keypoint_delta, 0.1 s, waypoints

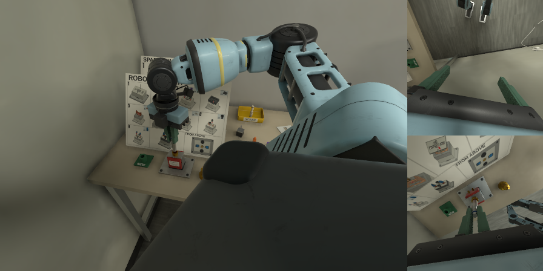R -102 377 400, 0 100 0, 88 0 -48, 11. L -317 235 27, 0 100 0, -56 0 -83, 110. Base. Head -56 42. Camera 530, 0 67 74, 100 0 0

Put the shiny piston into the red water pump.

R500502500504500499496500503 B500500500 E503500
